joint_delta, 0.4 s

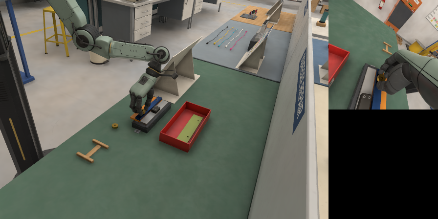R joints 31 25 65 -32 -111 119, 444 -353 77, 0 0 -100, -92 -39 0, 20, tips 19 35 149, 31 74 150, 8 74 150, -13 52 67. Torso joints 825. Base. Camera 118 -1179 712, 38 72 -57, 91 -41 10

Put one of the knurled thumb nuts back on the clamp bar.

R487437597456568329504t500499500i500503500m500503500r500500500 B500500500
